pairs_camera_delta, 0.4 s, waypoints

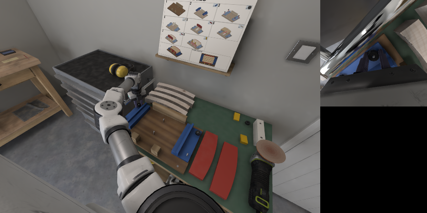R -151 -11 889, 0 71 71, 86 -36 36, 29. Base. Head 22 45. Camera 662, 0 -71 -71

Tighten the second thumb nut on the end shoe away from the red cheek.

position x=+0 y=+1 z=+1 rotation rx=+0.0 ry=+5.7 rz=+5.6 grip=+15 | base forward=+0 left=+0 turn_left=+0.0 | head pan=-0.1 tilt=+0.0
